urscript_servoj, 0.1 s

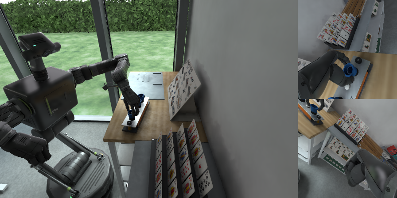R joints 121 93 -78 137 -82 80 -152, 344 -308 166, 0 0 -100, 94 33 0, 0, tips 21 44 80, 17 48 125, 6 43 74, -10 40 66, -22 39 59. L joints 110 48 -90 117 74 -66 44, 498 117 102, 1 2 -100, -87 49 0, 43, tips 15 -15 124, 24 -73 125, 7 -74 125, -10 -43 56, -22 -42 51. Torso joints 182. Base. Camera 837 -506 654, -29 78 -55, 94 33 -3
servoj([2.1093, 1.6301, -1.3624, 2.3963, -1.4385, 1.4003, -2.6578]) # right
rq_move(255) # right
set_thumb([0.021, 0.044, 0.080]) # right
set_index([0.017, 0.048, 0.125]) # right
set_middle([0.006, 0.043, 0.074]) # right
set_ring([-0.010, 0.040, 0.066]) # right
set_little([-0.022, 0.039, 0.059]) # right
servoj([1.9147, 0.8401, -1.5719, 2.0444, 1.2885, -1.1579, 0.7730]) # left
rq_move(141) # left
set_thumb([0.015, -0.015, 0.124]) # left
set_index([0.024, -0.073, 0.125]) # left
set_middle([0.007, -0.074, 0.125]) # left
set_ring([-0.010, -0.043, 0.056]) # left
set_little([-0.022, -0.042, 0.051]) # left
set_torso([0.182])
set_base([0.000, 0.000, 0.0000])

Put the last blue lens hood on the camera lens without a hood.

set_middle([0.006, 0.043, 0.075]) # right
rq_move(108) # left
set_thumb([0.015, -0.009, 0.124]) # left
set_index([0.024, -0.081, 0.125]) # left
set_middle([0.007, -0.082, 0.125]) # left
set_ring([-0.010, -0.042, 0.057]) # left
set_little([-0.022, -0.041, 0.053]) # left
set_base([0.000, 0.000, -0.0003])
